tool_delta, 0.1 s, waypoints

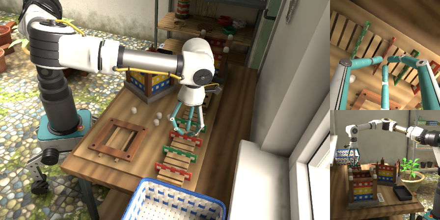R 102 624 595, 0 100 0, -33 0 -94, 13, tips 0 -13 200, 11 6 199, -11 7 200. Base. Camera 1481, 3 67 75, 100 -5 0

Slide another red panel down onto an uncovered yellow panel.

R500498530507500501501t500500499i500501500m500500500 B500500500
